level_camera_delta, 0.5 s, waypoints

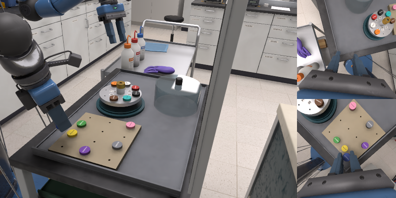R -187 338 464, 24 95 19, 62 0 -78, 23. L -101 259 898, 26 94 -23, -66 0 -75, 40. Base. Camera 417, 3 50 87, 100 -6 0

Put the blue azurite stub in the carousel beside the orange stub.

R539481667501465500494 L500500501 B500500500
